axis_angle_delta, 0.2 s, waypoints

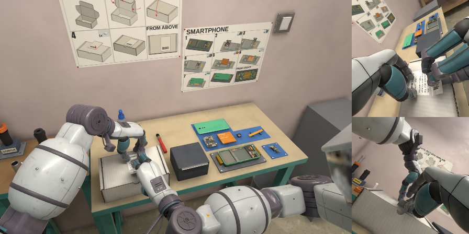R 624 168 109, 82 16 -56, 54 11 83, 16, tips 21 40 153, 30 76 155, 6 76 154. L 714 174 97, 6 0 -100, -46 89 -3, 25, tips 21 -33 154, 30 -79 155, 6 -80 154. Base. Camera 123 214 712, 75 -25 -61, -31 -95 2

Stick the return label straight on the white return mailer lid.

right position: -0.1 0.0 0.1; rotation: -0.19 0.98 -0.03 0.2; gripper: 1.3; thumb: 0.0 0.4 0.0; index: 0.0 0.0 0.0; middle: 0.0 0.0 0.0
left position: 0.1 0.1 -0.9; rotation: -0.75 -0.55 -0.36 0.6; gripper: 2.5; thumb: -0.2 -0.1 -0.1; index: 0.0 0.0 0.0; middle: 0.0 0.0 0.0
